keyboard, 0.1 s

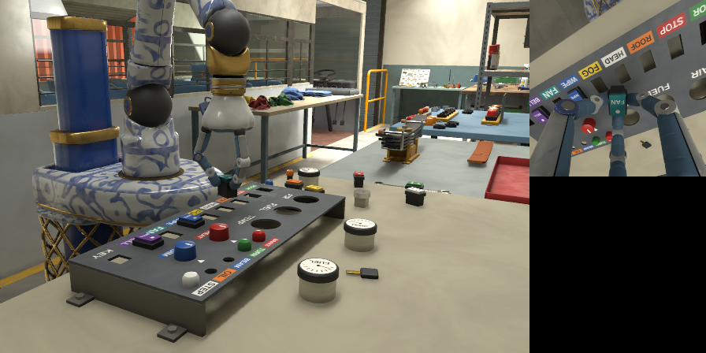R -62 207 809, 0 100 0, 100 0 6, 27, tips 0 -22 146, 19 11 146, -17 10 146. Base. Camera 322, 0 24 97, 100 -1 0

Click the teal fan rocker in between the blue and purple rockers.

> a17 f1 s21 q6 x15
